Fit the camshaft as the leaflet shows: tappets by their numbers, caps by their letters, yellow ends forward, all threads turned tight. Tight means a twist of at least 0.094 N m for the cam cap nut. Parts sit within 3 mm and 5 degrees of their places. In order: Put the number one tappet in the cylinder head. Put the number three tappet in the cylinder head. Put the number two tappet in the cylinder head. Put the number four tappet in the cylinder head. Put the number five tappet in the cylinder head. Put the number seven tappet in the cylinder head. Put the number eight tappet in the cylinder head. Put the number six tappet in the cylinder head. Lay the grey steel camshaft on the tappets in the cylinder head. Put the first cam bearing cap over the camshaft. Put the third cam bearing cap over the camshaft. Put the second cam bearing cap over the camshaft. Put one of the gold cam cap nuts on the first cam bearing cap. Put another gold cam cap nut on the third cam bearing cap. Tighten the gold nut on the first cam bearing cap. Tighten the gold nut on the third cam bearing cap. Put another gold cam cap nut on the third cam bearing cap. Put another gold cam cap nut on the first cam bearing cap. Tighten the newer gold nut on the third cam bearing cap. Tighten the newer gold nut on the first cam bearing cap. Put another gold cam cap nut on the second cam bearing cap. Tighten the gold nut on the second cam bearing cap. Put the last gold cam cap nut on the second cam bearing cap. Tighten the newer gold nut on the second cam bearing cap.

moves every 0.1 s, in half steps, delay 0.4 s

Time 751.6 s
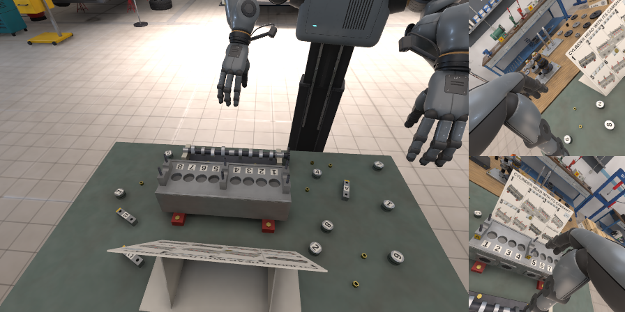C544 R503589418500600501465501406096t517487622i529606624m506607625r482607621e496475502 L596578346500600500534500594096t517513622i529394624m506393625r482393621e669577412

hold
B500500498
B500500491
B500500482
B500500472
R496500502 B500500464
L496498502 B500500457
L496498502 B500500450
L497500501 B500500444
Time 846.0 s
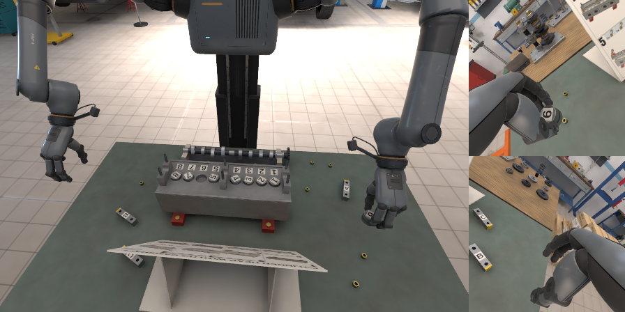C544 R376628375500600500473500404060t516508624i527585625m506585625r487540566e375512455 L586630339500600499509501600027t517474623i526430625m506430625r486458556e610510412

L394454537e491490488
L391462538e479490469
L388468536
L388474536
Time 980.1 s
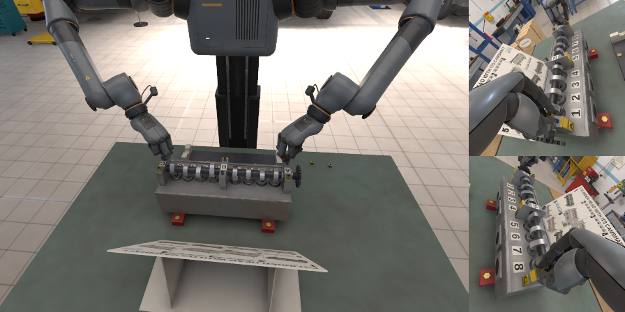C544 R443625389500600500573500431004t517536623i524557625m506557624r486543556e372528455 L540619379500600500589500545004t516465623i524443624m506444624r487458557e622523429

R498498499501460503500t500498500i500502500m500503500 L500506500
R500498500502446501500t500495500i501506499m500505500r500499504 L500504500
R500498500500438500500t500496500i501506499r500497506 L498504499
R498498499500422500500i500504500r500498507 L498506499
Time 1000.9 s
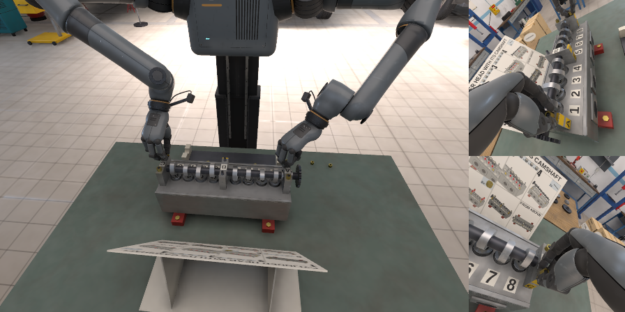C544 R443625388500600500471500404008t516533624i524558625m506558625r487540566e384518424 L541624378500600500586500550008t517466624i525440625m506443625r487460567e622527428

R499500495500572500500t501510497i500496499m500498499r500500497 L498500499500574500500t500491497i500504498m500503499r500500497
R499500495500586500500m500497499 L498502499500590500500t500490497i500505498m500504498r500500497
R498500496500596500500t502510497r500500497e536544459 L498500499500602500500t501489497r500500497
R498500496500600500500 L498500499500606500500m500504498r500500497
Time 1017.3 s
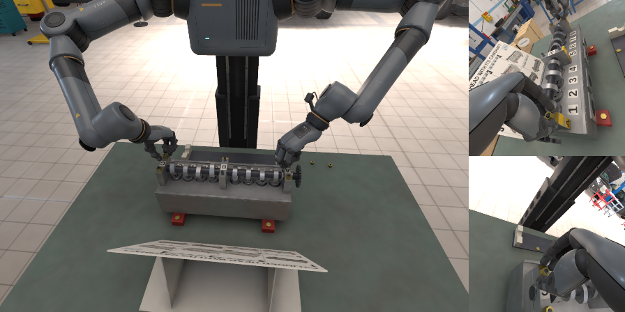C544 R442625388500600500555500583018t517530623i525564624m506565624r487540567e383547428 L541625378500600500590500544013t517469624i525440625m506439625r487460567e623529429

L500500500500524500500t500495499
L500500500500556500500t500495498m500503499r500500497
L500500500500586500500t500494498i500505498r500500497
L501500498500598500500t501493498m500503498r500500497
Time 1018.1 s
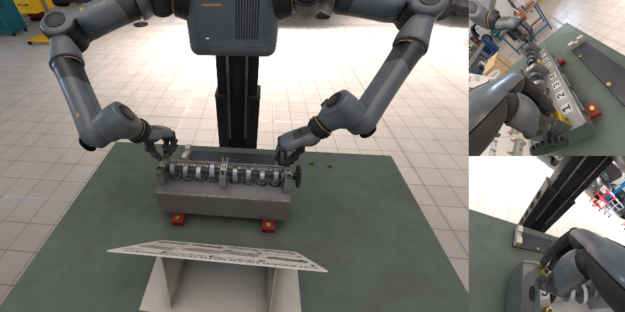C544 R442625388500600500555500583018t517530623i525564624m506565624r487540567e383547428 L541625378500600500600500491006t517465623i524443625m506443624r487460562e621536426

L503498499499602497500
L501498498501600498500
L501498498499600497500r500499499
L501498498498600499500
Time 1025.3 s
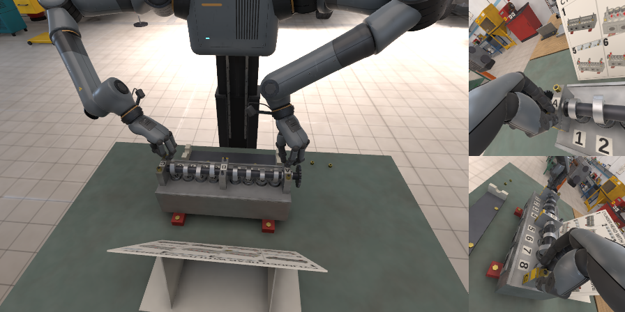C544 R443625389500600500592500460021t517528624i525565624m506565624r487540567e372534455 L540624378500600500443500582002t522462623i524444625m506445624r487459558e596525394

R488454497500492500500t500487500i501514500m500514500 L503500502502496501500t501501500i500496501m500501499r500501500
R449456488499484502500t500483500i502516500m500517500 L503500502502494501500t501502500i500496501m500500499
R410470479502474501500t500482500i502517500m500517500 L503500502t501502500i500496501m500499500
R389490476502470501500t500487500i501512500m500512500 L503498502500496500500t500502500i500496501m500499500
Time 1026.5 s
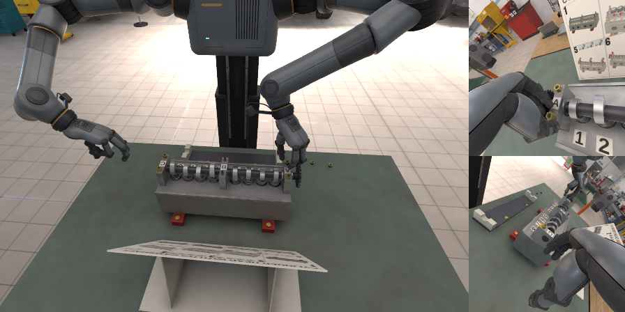C544 R402619380501600500600499499072t517502624i528591625m506591625r487540567e372533455 L540624378500600500441500581022t519473623i525432625m506435624r487460562e596525394

R453524489501486503500
R478516494501492503500
hold
hold
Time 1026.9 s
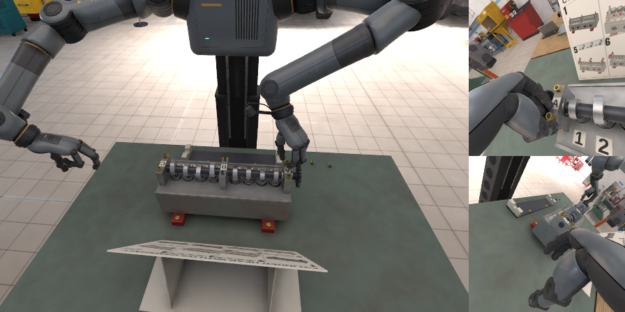C544 R380625375501600499598499520072t517502624i528591625m506591625r487540567e376543444 L540624378500600500441500581021t517472623i525434624m506435624r487460566e596525394

R499500502
hold
hold
hold
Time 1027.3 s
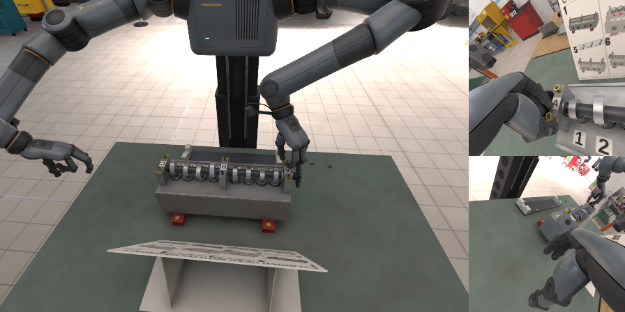C544 R375627374501600500597499525072t517502624i528591625m506591625r487540567e379547438 L540624378500600500441500581021t517472623i525434624m506435624r487460566e596525394

L501500503
hold
hold
hold
L506484506500490500500t500502500i500498500m500498500
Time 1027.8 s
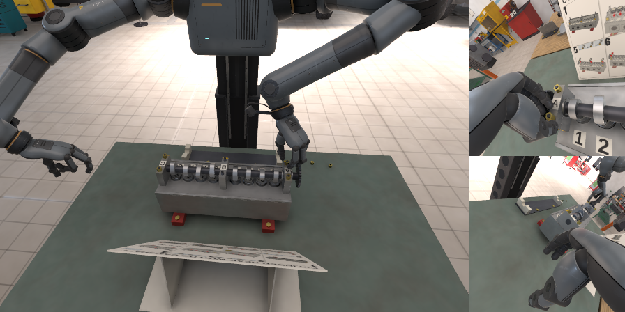C544 R375628374500600500597500525072t517502624i528591625m506591625r487540567e378547438 L540624378500600500441500581021t517472623i525434624m506435624r487460566e596525394

L517474515500476500500
L533492534500450500500
L550518553500426500500
L559532561501414498500
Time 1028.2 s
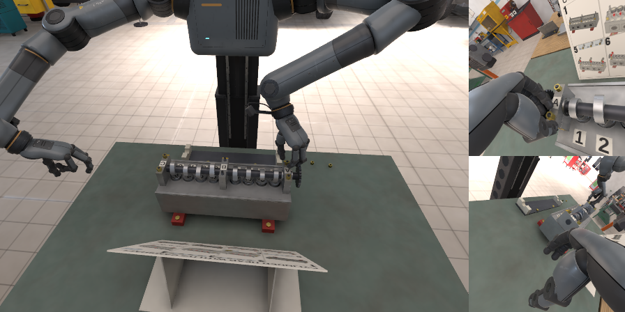C544 R375628374500600500597500525072t517502624i528591625m506591625r487540567e378547438 L540623379500600500438500579022t517472623i525434624m506434624r487460566e597524395

L562536560501410498500
L562538560500410500500
L559540561500408500500
L559542561501408498500
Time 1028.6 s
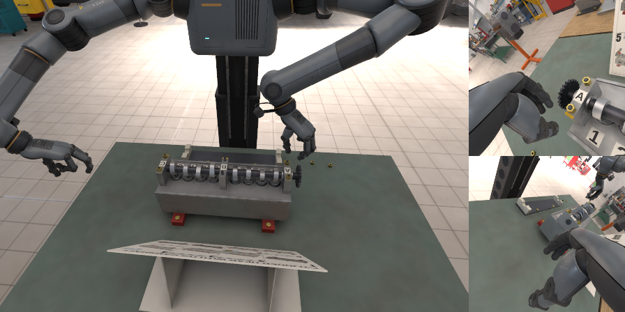C544 R375628374500600500597500525072t517502624i528591625m506591625r487540567e378547438 L548624387499600500412499547025t517474623i525432624m506433624r487460566e599527396

L558546560501410498500e539510544
L555550556500410500500
L553556552500408500500
L549564547500408500500
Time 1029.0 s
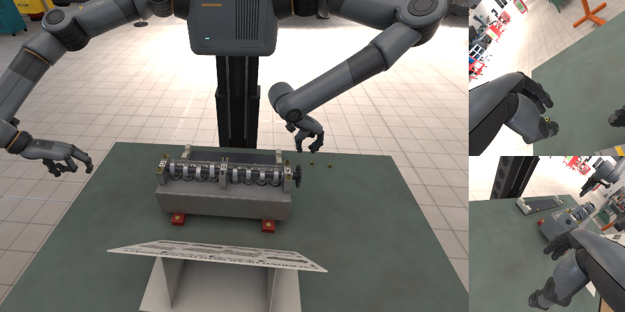C544 R375628374500600500597500525072t517502624i528591625m506591625r487540567e378547438 L564634402500600500404500470025t517474623i525432624m506433624r487460566e608537405

L543568542500412500500
L533570531500420500500
L522566522499428502500
L510554511499444502500
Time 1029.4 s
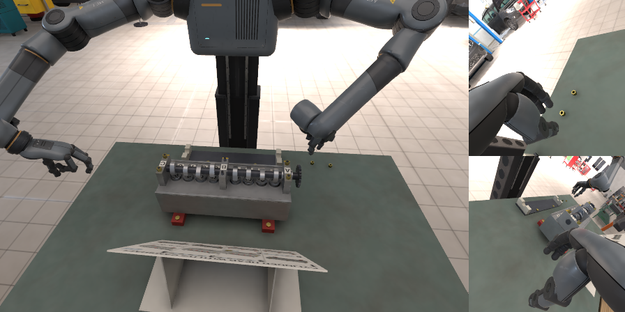C544 R375628374500600500597500525072t517502624i528591625m506591625r487540567e378547438 L575647414500600500447500416025t517474623i525432624m506433624r487460566e616539416

L505540503500460500500
L502522501500478500500
hold
R500500500
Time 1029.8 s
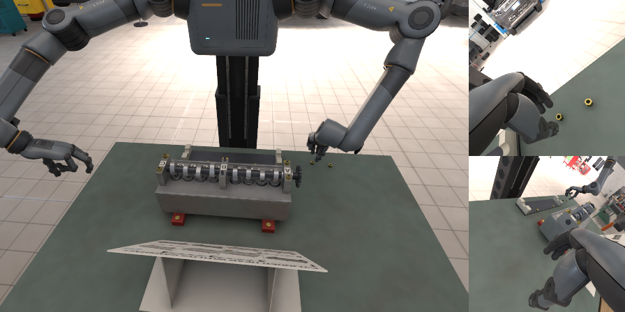C544 R375627374500600500597500525072t517502624i528591625m506591625r487540567e378547438 L581659419500600500494500400025t517474623i525432624m506433624r487460566e618543422

hold
L499502502499500502500
L498510511500492500500
L496518519500482500500
L497526517500482500500
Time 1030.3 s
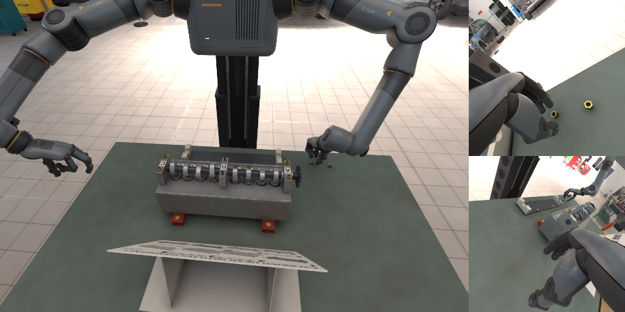C544 R375628374500600500597500525072t517502624i528591625m506591625r487540567e378547438 L581664419500600501508500400025t517474623i525432624m506433624r487460566e618546424

L498528511498488499500
L499526506
L499520502
L500510500
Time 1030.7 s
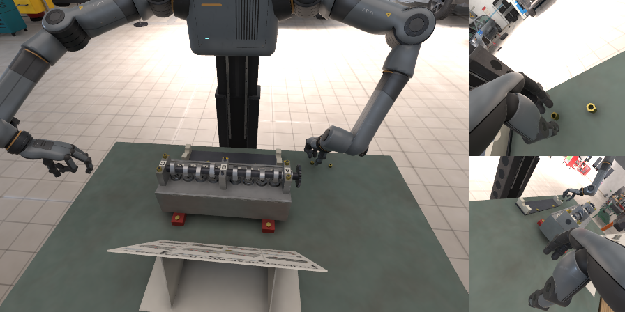C544 R375628374500600500597500525072t517502624i528591625m506591625r487540567e378547438 L581666421500600500517500401025t517474623i525432624m506433624r487460566e619548425

hold
L502504501
Lt499501500
L502504501502500501500t499498500i500502500m500502500
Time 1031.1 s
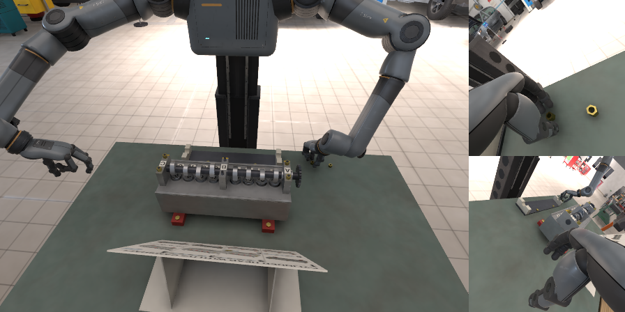C544 R375627374500600500597500525072t517502624i528591625m506591625r487540567e378547438 L580671422500600500520500402025t517474623i525432624m506433624r487460566e618551425

Lt499496500i500504500m500505500
L502502501
L502500501t500496500i500504500m500505500
Lt500495500i500504500m500505500
Li500504500m500505500
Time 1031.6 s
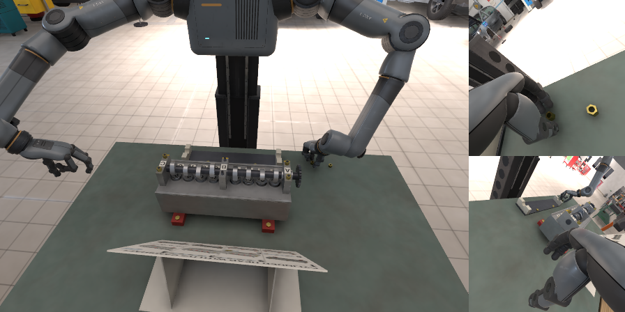C544 R375628374500600500597500525072t517502624i528591625m506591625r487540567e378547438 L580671422500600500520500402024t517473623i525433624m506434624r487460566e618551425

Lt500495500i500504500m500505500
Lt500495500i500504500m500505500
Lt500494500i500504500m500505500
Lt500494500i500505500m500505500
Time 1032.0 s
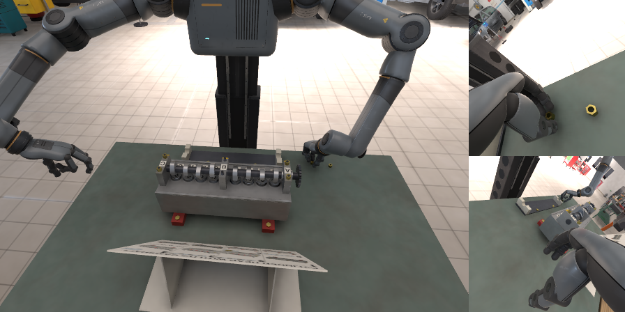C544 R375628374500600500597500525072t517502624i528591625m506591625r487540567e378547438 L580671422500600500520500402016t517471624i525438624m506439624r487460566e618551425

Lt501495499i500501500m500501500
Lt501491497i500502499m500502498r500500499
Lt501487495i500504498m500504497r500500497
Lt501487495i500506497
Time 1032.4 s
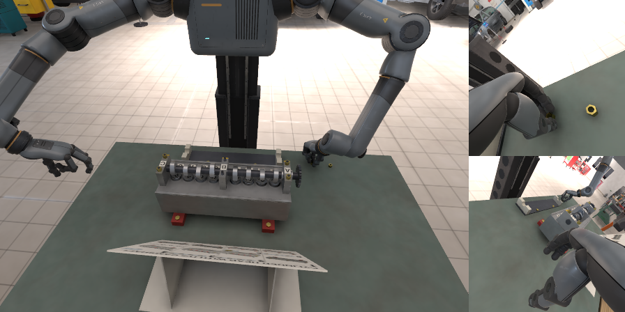C544 R375628374500600500597500525072t517502624i528591625m506591625r487540567e378547438 L580671422500600500520500402008t516468624i525442625m506445625r487460566e618551425

L502496501t501488496i499508497m500506497r500500497
L498476499500494500500t501489497r500500497
L491452495500488500500r500500497
L469432482500474500500r500500497
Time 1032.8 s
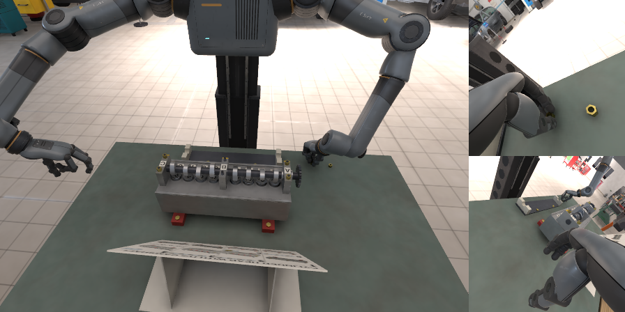C544 R375628374500600500597500525072t517502624i528591625m506591625r487540567e378547438 L581671422500600500520500402004t517465623i524442625m506446624r487460565e618551425

L445424467500458500500
L426428456500452500500i499506498r500499497e505466499
L417434448500450500500e501474491
L412440445500448500500
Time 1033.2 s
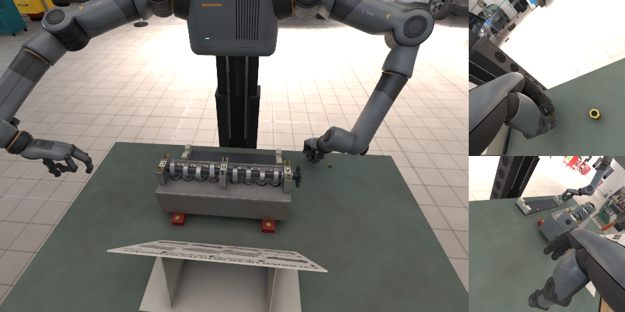C544 R375627374500600500597500525072t517502624i528591625m506591625r487540567e378547438 L579664422500600500527500404004t517465623i524443624m506446624r487460561e620544427

L409444446501448503500r500499499
L407446445501448503500
L408448443500448500500
L407450445500448500500
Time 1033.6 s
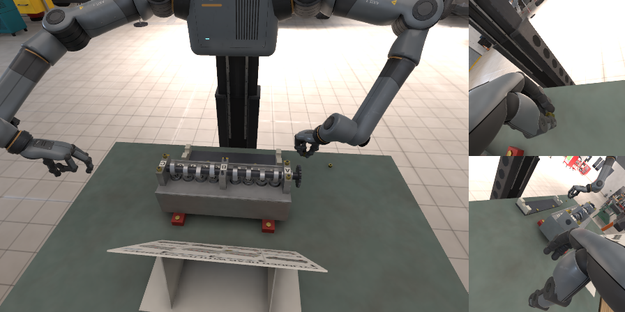C544 R375628374500600500597500525072t517502624i528591625m506591625r487540567e378547438 L565650413501600500556499417004t517465623i524443624m506446624r487459558e621539427

L405450444499448502500
L407448445499450502500
L407448445500450500500
L407450445498448499500
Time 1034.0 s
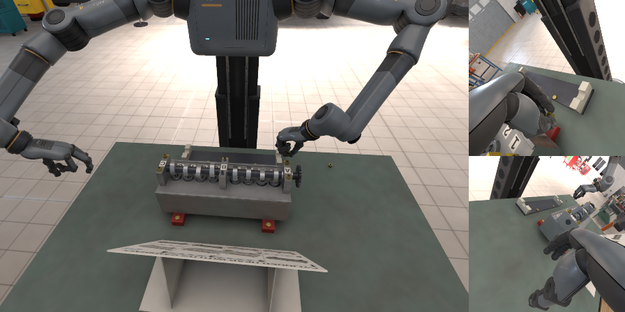C544 R375627374500600500597500525072t517502624i528591625m506591625r487540567e378547438 L545638401501600500584500445004t517465623i524442624m506446624r487458557e620538423

L405452444498446499500
L405454444500448500500e445468428
L410460444499452502500
L439476462499466502500
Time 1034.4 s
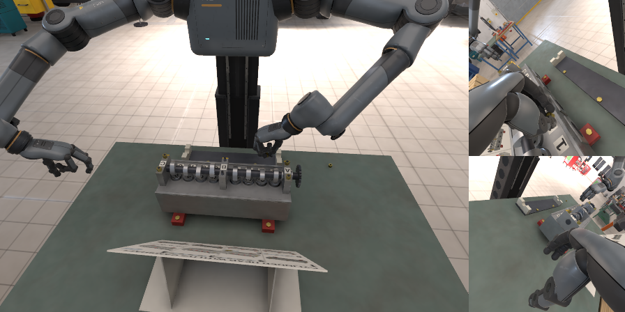C544 R375627374500600500597500525072t517502624i528591625m506591625r487540567e378547438 L524626389500600500598500481004t517465623i524442624m506446624r487458557e615538415

L472490484502482501500
L486498496502492501500
L473500510499502502500e497564505
L470500508499502502500e510630534
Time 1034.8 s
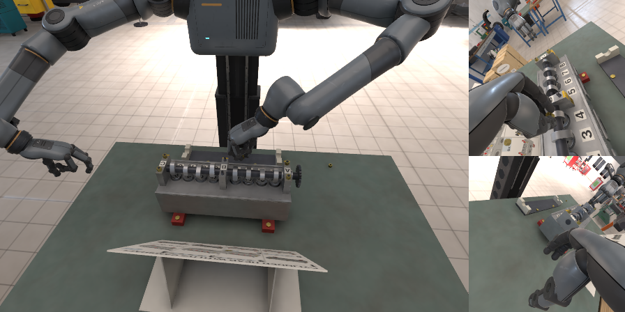C544 R375628374500600500597500525072t517502624i528591625m506591625r487540567e378547438 L501616375500600499598500522004t517465623i524442624m506446624r487458557e601531398

L494498487500490500500e515650560
L506498478498486499500e506606552
L500498484498488499500e494558526
L490496489500492500500e488536509
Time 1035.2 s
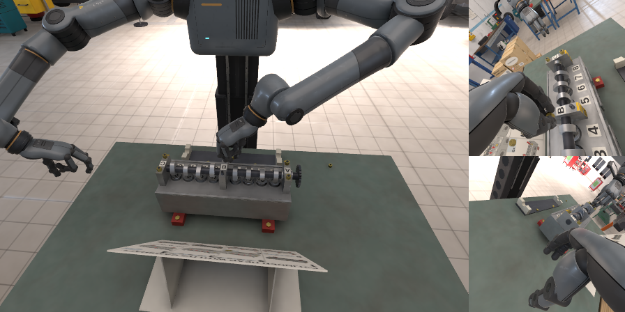C544 R375627374500600500597500525072t517502624i528591625m506591625r487540567e378547438 L496615375500600500597500526004t517465623i524442624m506446624r487458557e600537397

L485498494500494500500e483538509
L482498494498494499500e480546514
L486500492497494501500e477550519
L488512493499490502500e471562529
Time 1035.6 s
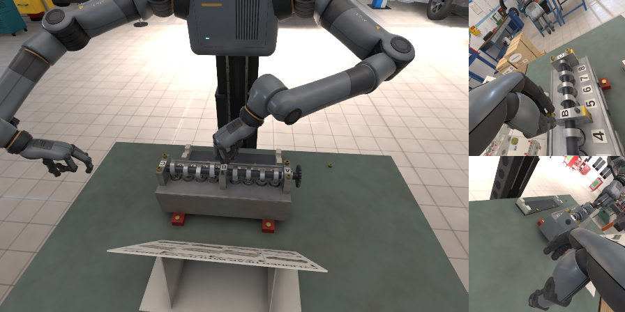C544 R375627374500600500597500525072t517502624i528591625m506591625r487540567e378547438 L495615372500600500594500533004t517465623i524442624m506446624r487458557e601560407

L486526492500486500500e464570537
L490524494500490500500t500489497i499507498m500505498r500499499e470548527
L495510497e488518512
hold
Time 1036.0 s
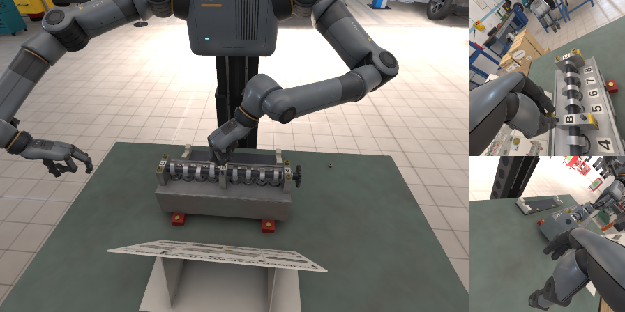C544 R375628374500600500597500525072t517502624i528591625m506591625r487540567e378547438 L492615370500600500593500538004t517465623i524442624m506446624r487458557e597570410

hold
L504504498e499506506
L506508494e496512511
L505508496e493514512
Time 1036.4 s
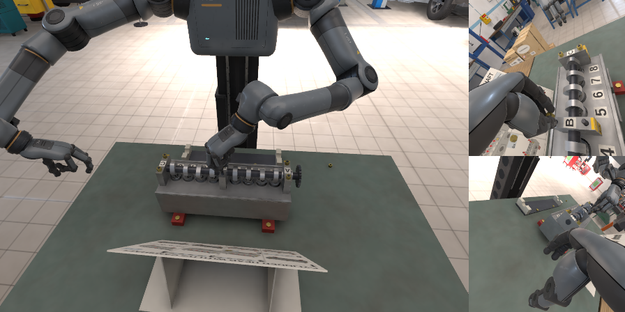C544 R375627374500600500597500525072t517502624i528591625m506591625r487540567e378547438 L490619369500600500590500544004t516465624i524443625m506446624r486457556e591580415

L501508498e493514512
L500508500e490514513
L500506500e490516513
L502508501e490516513
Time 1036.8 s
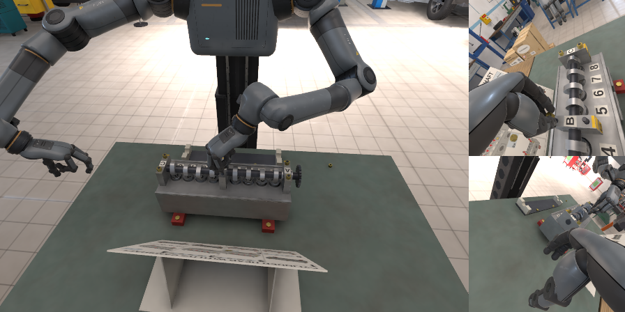C544 R375627374500600500597500525072t517502624i528591625m506591625r487540567e378547438 L491620368500600500590500544004t516465624i524443625m506446624r486457556e591582417

L500508500500498500500e493514512
Le493508508
hold
hold
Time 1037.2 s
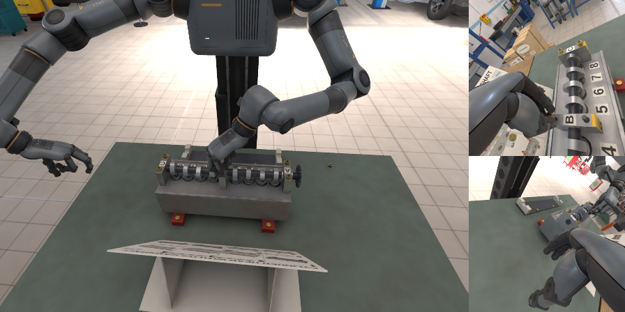C544 R375628374500600500597500525072t517502624i528591625m506591625r487540567e378547438 L491622368500600500590500544004t516465624i524443625m506446624r486457556e589585420

hold
L502500501e497504505
L502502501e491510511
L500504500e490514513
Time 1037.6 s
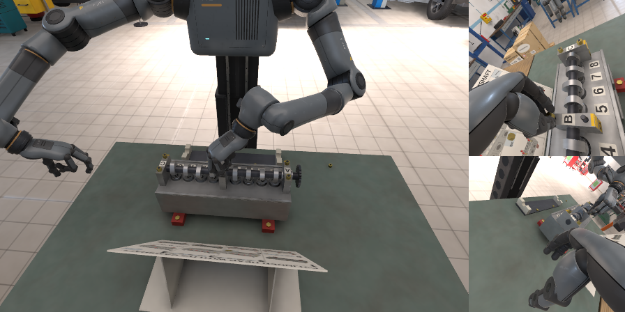C544 R375628374500600500597500525072t517502624i528591625m506591625r487540567e378547438 L491623368500600500589500545004t516465624i524443625m506446625r486457556e588587421

L500506500500502500500e489512510
L500504500500506500500e495506504
L500502500500512500500
L500502500500522500500
L500502500500534500500
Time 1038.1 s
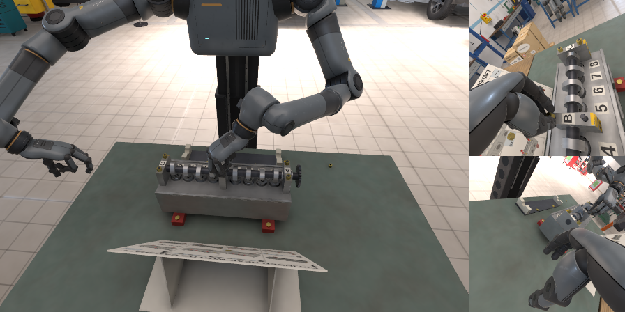C544 R375628374500600500597500525072t517502624i528591625m506591625r487540567e378547438 L491623368500600500589500545004t516465624i524443625m506446625r486457556e587588423

L502502501500562500500
L503502499501590498500
L501502498501602498500
L501502498500604500500
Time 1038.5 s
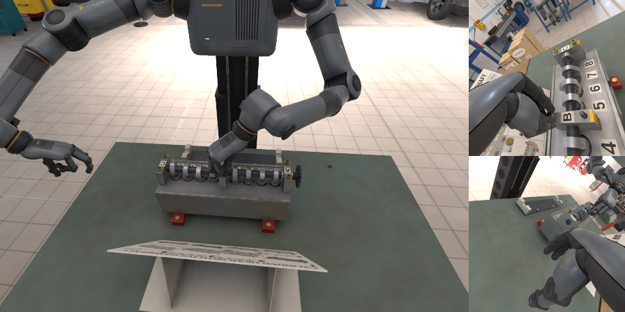C544 R375627374500600500597500525072t517502624i528591625m506591625r487540567e378547438 L491624368500600500593500536004t516465624i524443625m506446624r486457556e586588423

L501502498500604500500
L501502498500604500500
L502502497500604500500
L502502497500604500500
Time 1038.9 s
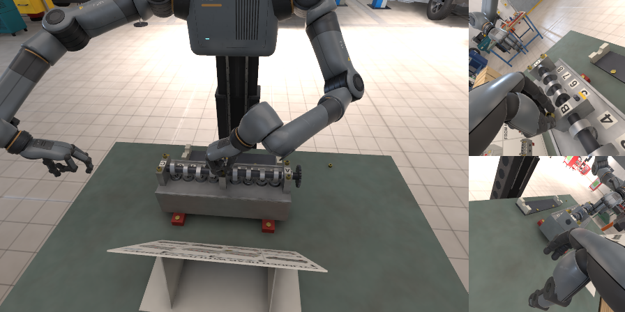C544 R375628374500600500597500525072t517502624i528591625m506591625r487540567e378547438 L491624368500600500594500467003t516465624i524443625m506446624r486457556e578582408

L501502498498604499500
L501502498498604499500e432430450
L501502498499604497500e437410449
L501502498499604497500e438408459
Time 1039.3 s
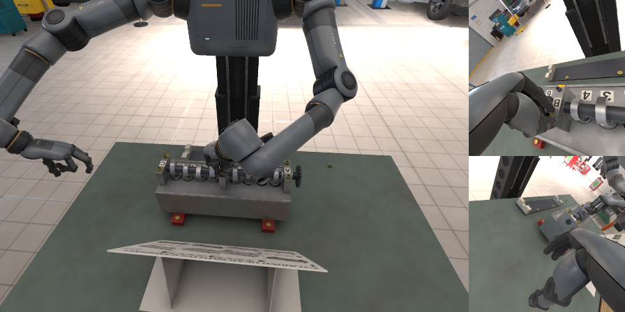C544 R375628374500600500597500525072t517502624i528591625m506591625r487540567e378547438 L491624368500600500551500414003t516464624i524443625m506446624r486457556e567575398

L502500497500604500500e445416472
L502502497500604500500e454432484
L502502497500604500500e460436488
L502502497500604500500
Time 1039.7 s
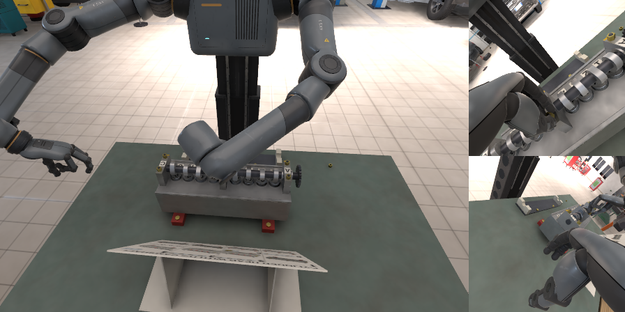C544 R375628374500600500597500525072t517502624i528591625m506591625r487540567e378547438 L491624368500600500474500403003t516465624i524443625m506446624r486457556e552560387

L504502498500604500500
L503502499500604500500
L503502499500604500500
L503502499500604500500
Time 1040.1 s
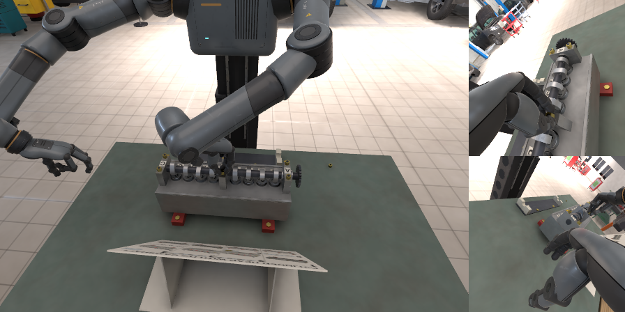C544 R375628374500600500597500525072t517502624i528591625m506591625r487540567e378547438 L490624368500600500413500451004t516465624i524443625m506446625r486457556e541544383

L503502499502604501500
L502502501502604501500t502486496
L502502501502606501500
L503502502502606501500
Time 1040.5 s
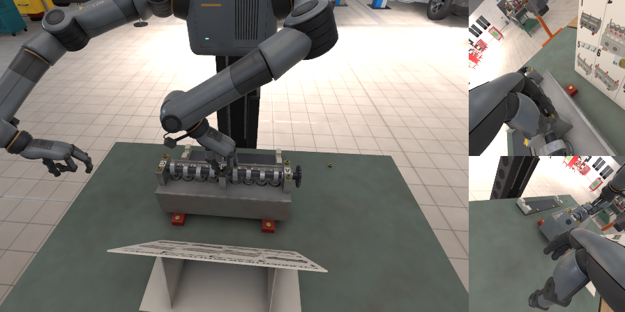C544 R375628374500600500597500525072t517502624i528591625m506591625r487540567e378547438 L490624368501600500404501527004t516466624i524444624m506447624r486457556e540533381

L503502502501604503500m500502499
L505502503501598503500
L505502503502562501500
hold
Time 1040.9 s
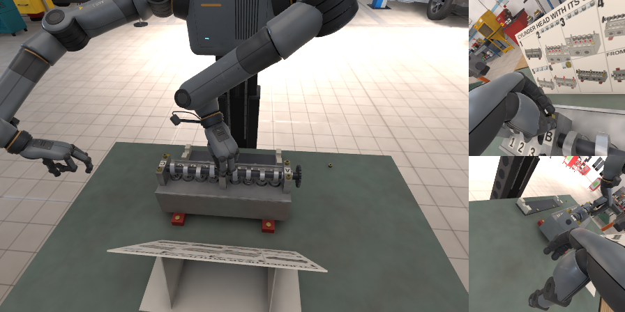C544 R375628374500600500597500525072t517502624i528591625m506591625r487540567e378547438 L490624368501600500452501588004t516467624i524445624m506448624r486457556e546521380

L503502502
hold
Lt499491497i500506498
Lt500497499i500502499m500501500
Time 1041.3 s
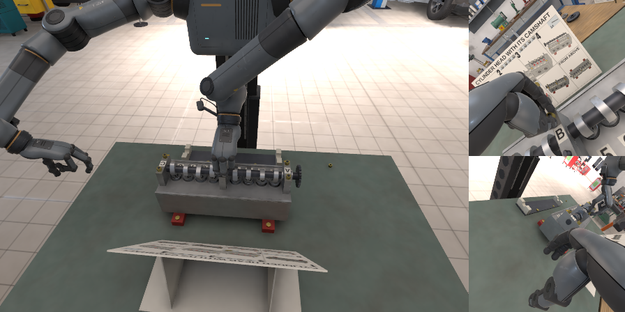C544 R375628374500600500597500525072t517502624i528591625m506591625r487540567e378547438 L490624369501600499515501599003t518466624i524443625m506448624r486457556e555512381

L504502500501496503500t500501500i500499500m500499500
L503500502501494503500t500501500i500499500m500498500
L501498503502484501500t499501500i500498500m500497500
L496500502501448503500t499501500i500498500m500497500e473520495
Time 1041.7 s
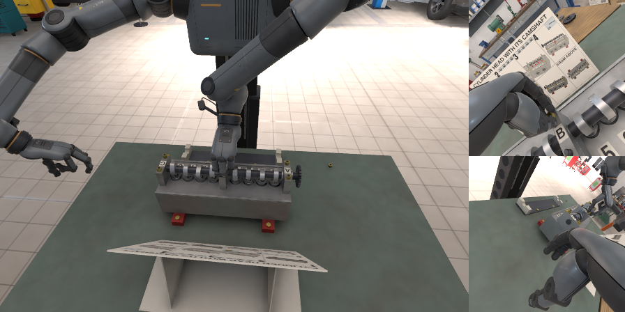C544 R375628374500600500597500525072t517502624i528591625m506591625r487540567e378547438 L490624369501600499516501599004t518466624i524443625m506448624r486457556e555512381

L495500501501412503500t499504499i500495499m500493500r500501502
L493498500500396500500t499504499m500491501r500501505
L493498500500392500500t499503499i500497500r500501505
L495498501499392502500r500501505
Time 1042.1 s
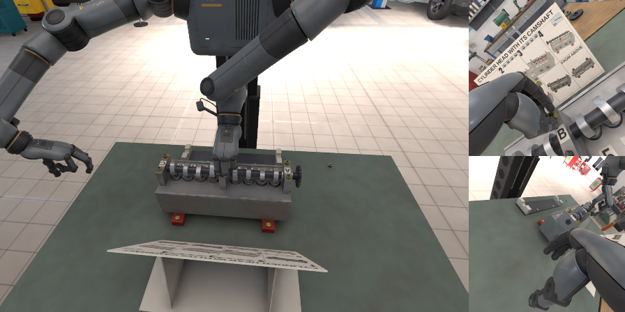C544 R375627374500600500597500525072t517502624i528591625m506591625r487540567e378547438 L491623368501600500505500600010t518469625i525440625m506446624r486457556e555513381

L499500502499392502500t500498500m500498500r500501505
L504500500500392500500r500501505
L503500499500394500500
L500502500500394500500
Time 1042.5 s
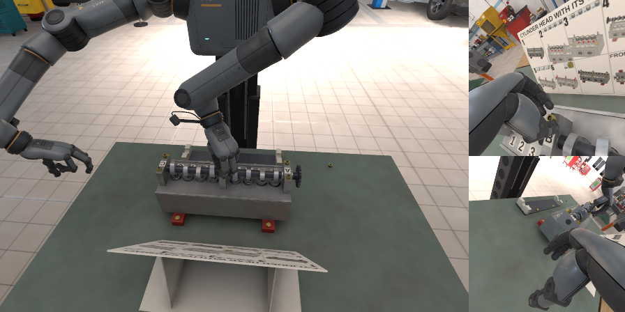C544 R375628374500600500597500525072t517502624i528591625m506591625r487540567e378547438 L490623368500600500425500566021t517473624i525436625m506437625r487459562e543526381

L500502500499394502500
L501500498499394502500
L504500498500394500500
L504500500500394500500
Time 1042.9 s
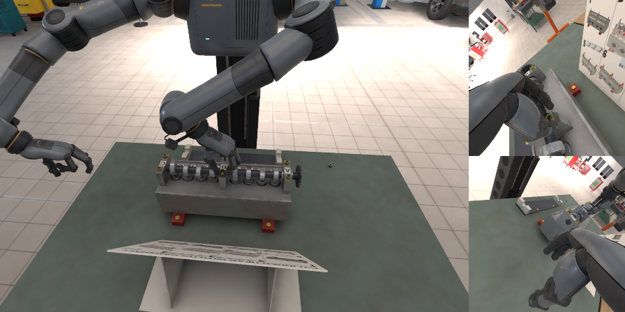C544 R375627374500600500597500525072t517502624i528591625m506591625r487540567e378547438 L490623368500600500400500500019t517471624i525436625m506436625r487460566e540535381

L504500500497392501500
L503500499497392501500
L502502501500394500500
L502502504500394500500
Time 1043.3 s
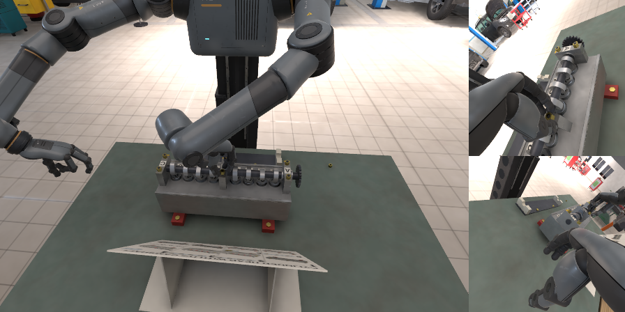C544 R375628374500600500597500525072t517502624i528591625m506591625r487540567e378547438 L490623368500600501432500427019t517471624i525436625m506436625r487460566e543545383

L502500504499392502500
L501500503499392502500
L501500503499392502500
L500500504497392501500
